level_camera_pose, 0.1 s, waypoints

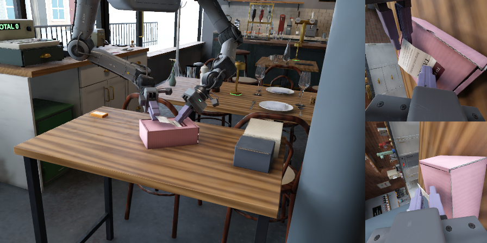R -87 386 1122, 30 37 -88, -13 93 35, 17. L 5 400 1126, -61 69 -40, 58 72 37, 0. Camera 1305, 2 34 94, 100 -5 0
R478597531530537412487593535017 L501600531439569460558572537000

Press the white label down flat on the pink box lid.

R478597531531538413487593535028 L501601532440570461558572538000
